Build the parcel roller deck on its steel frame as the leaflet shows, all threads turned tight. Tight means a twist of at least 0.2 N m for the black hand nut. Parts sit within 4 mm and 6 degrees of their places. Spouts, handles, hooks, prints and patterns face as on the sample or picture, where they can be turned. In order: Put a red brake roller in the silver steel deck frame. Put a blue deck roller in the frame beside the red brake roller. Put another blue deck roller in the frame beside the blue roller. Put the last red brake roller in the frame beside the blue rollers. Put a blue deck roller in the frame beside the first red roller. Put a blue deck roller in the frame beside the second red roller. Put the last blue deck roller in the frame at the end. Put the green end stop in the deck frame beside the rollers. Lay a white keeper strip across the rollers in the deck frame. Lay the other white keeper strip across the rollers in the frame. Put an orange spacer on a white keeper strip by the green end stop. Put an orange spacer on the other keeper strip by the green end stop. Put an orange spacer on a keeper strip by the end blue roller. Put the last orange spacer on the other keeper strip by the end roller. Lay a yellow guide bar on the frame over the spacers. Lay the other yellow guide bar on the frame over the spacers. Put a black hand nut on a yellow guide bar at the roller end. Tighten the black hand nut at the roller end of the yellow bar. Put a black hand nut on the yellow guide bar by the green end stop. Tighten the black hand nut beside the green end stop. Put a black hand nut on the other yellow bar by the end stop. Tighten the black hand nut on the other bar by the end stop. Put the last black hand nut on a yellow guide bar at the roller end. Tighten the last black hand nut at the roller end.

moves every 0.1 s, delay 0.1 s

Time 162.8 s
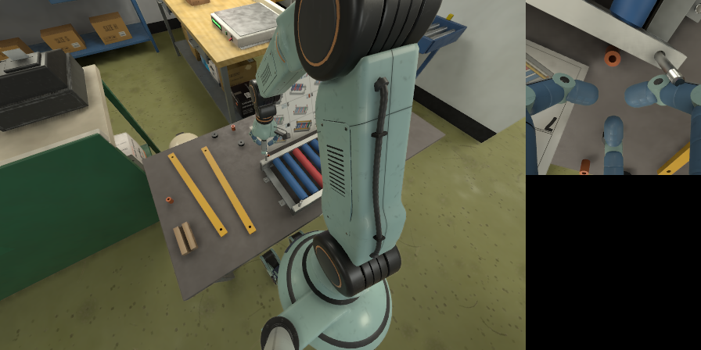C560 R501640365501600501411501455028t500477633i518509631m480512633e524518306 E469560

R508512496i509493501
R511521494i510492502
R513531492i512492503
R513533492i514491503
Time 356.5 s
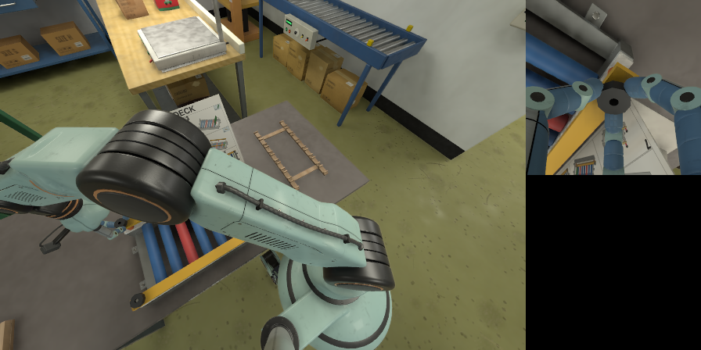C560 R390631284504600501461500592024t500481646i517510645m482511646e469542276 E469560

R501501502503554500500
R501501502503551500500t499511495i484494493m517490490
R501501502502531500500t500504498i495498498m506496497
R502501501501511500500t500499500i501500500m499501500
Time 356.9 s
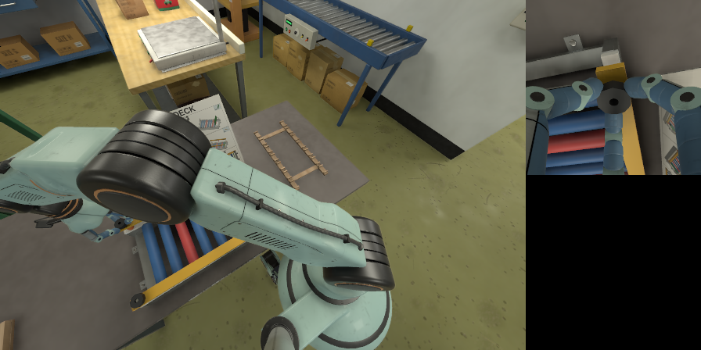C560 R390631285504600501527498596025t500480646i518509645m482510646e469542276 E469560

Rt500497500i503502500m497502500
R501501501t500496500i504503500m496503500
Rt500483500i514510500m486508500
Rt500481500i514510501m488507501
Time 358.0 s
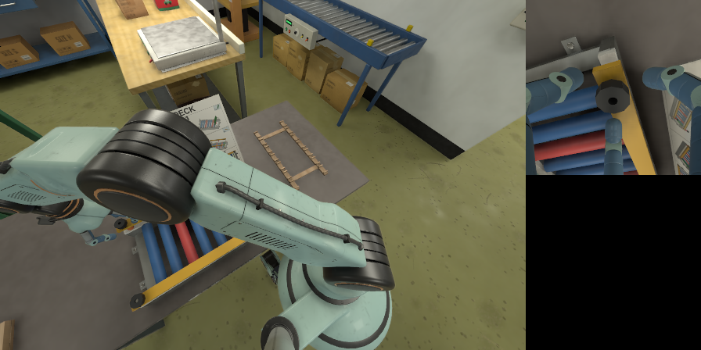C560 R390632285504600502529497596060t500462647i533519647m467519647e469542276 E469560

R493496527499500505500
R495497526
R497499519
R503500515t500504499
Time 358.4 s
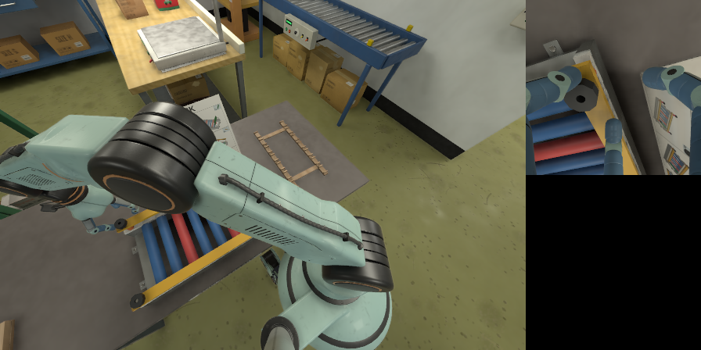C560 R388631295500600501529500596062t500459647i533519647m467519647e470543280 E469560

R510500512
R516500508t500504499
R520500502
R519500494
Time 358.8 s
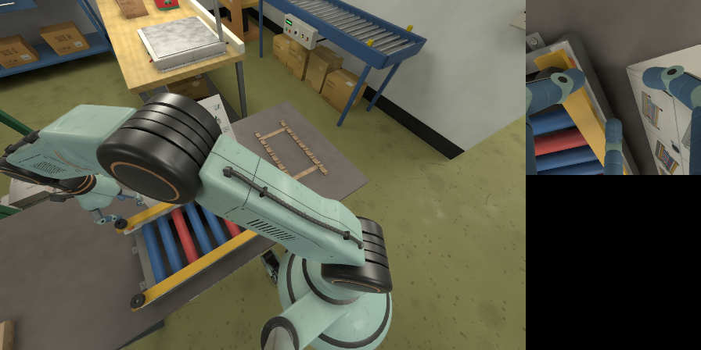C560 R392631298499600501529499596058t500465646i533519647m467519647e474539282 E469560

R515500488501500500500t500498501
R510501485t500496501
R504501483t500495502
R496500484t500493502
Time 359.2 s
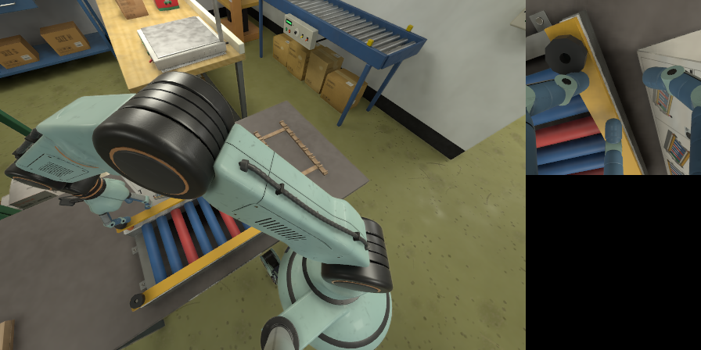C560 R398631293499600502529499596057t500467646i533519647m467519647e477534280 E469560

R490501487t500493502
R485501492t500494501
R481500498
R481501504
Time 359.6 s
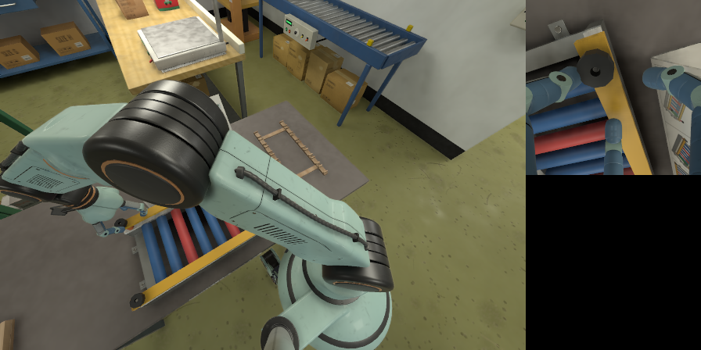C560 R393631290499600502529499596063t500458648i533519647m467519647e473538278 E469560

R484501509501500500500
R490500513t500503499
R496500516t500504499
R503500516t500505499
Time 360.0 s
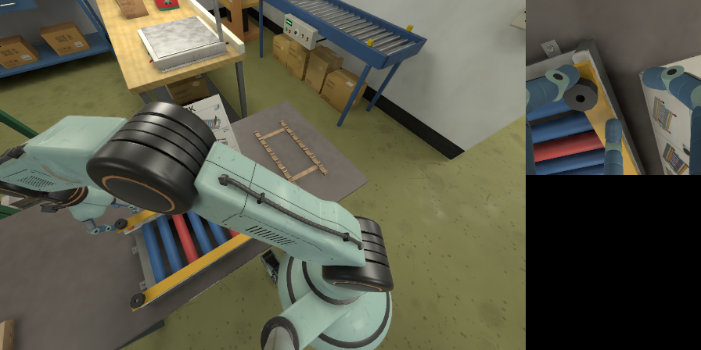C560 R388631295500600502529498596063t500458647i533519647m467519647e470543280 E469560

R509500512
R515500507t500505499
R519500501
R520500494
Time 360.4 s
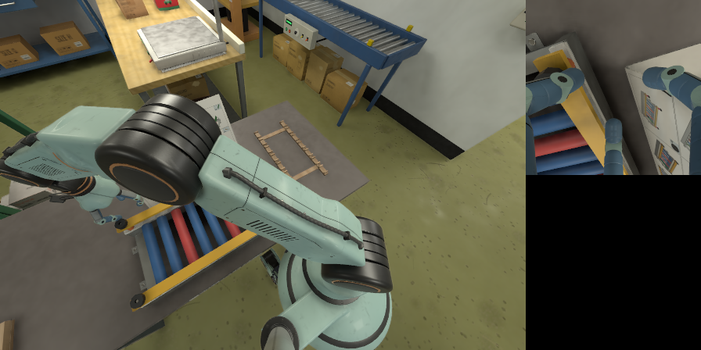C560 R392631298499600502530498596058t500465646i533519647m467519647e474539282 E469560

R516500489t500497501
R510501485t500496501
R504501483501500499500t500495501
R496500484t500494501
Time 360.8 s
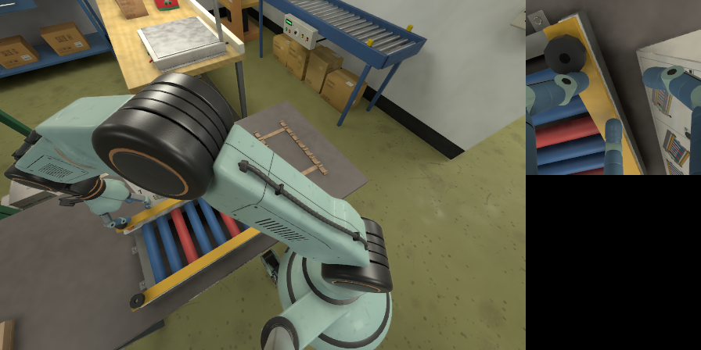C560 R398631294500600503529498596057t500467646i533519647m467519647e476535279 E469560

R490500486t500493501
R484501491t500493501
R480501498
R481501504
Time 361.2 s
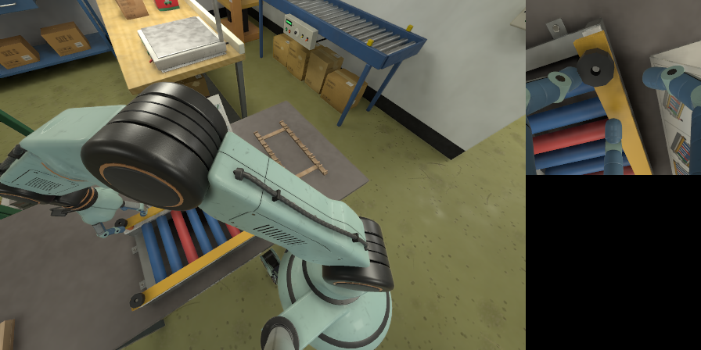C560 R392631290500600503529497596063t500457647i533519647m467519647e472539278 E469560

R485500509t500502500
R490500513t500503500
R496500515t500504500
R503500514501500500500t500504500
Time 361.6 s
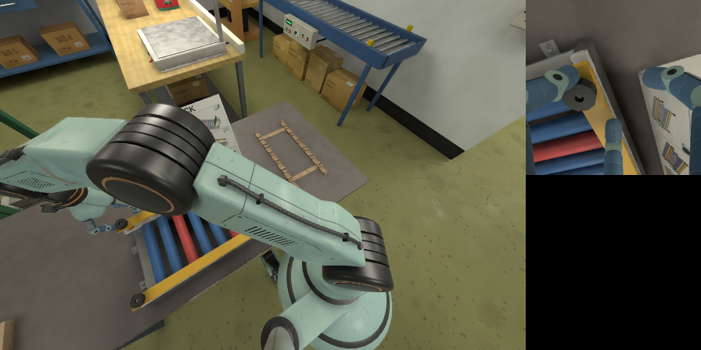C560 R388631295500600503529497596063t500458647i533519647m467519647e469543280 E469560

R510500512t500505500
R515500507t500505500
R520501502t500504499
R520500495
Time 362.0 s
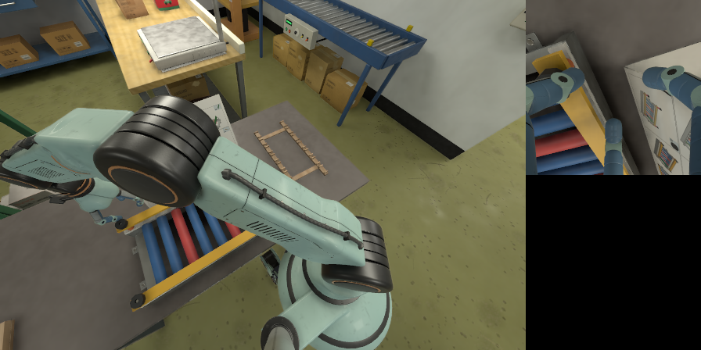C560 R392631298500600504530496595058t500466647i533519647m467519647e473539281 E469560

R516500489t500497500
R510500485t500495501
R504500484t500494501
R496500484t500493501
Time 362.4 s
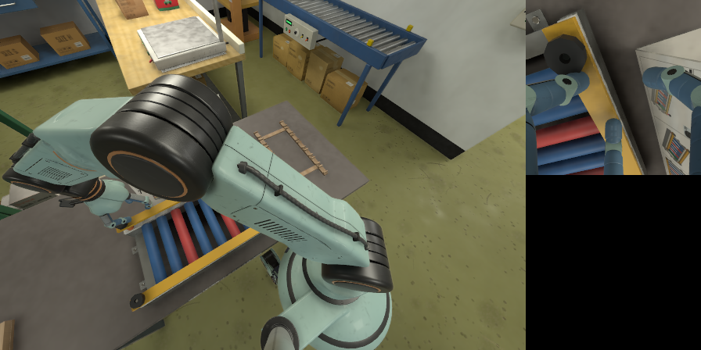C560 R398631293500600504529496596057t500466646i533519647m467519647e476535279 E469560

R490500486501500500500t500493501
R484501492t500494501
R482500497t500496501
R488501500
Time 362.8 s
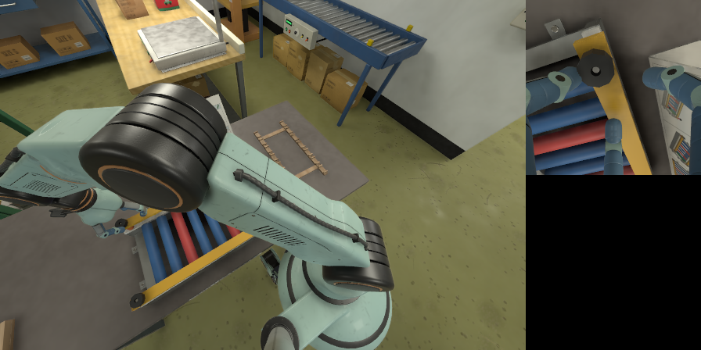C560 R393631290500600505529495596063t500458647i533519647m467519647e472538277 E469560

Rt500502500
hold
Rt500504499
R498500501t500505499
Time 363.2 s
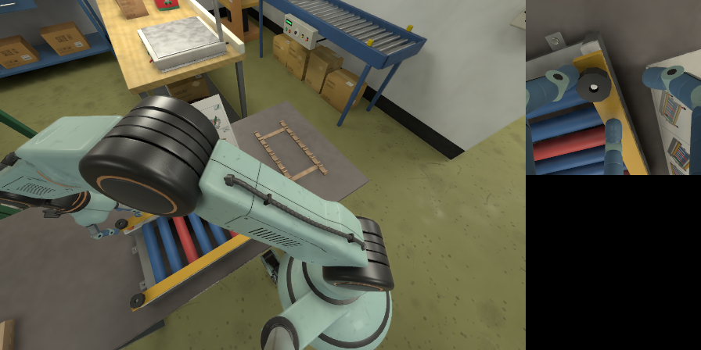C560 R391631289500600505529495596063t500458647i533519647m467519647e472539277 E469560

R493500505t500505499
R489500510t500506499
R490499514
R495500516t500507499
